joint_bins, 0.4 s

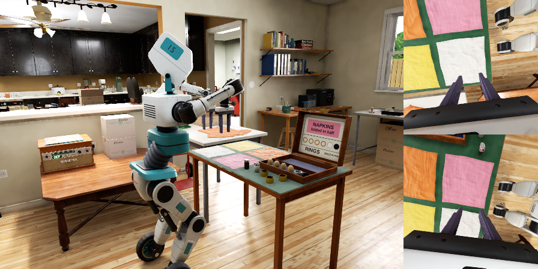R joints 115 11 -109 84 116 -79 -22, 465 -16 202, 0 0 -100, -100 2 0, 50. L joints 124 37 -124 99 -65 75 -40, 469 201 193, 0 0 -100, -100 2 0, 50. Torso joints 281. Base. Camera -656 -1470 578, 53 82 -21, 84 -54 -2

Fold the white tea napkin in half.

101 95 120 90 118 140 126 100 98 138 128 115 105 117 112 99 128 128 128 128
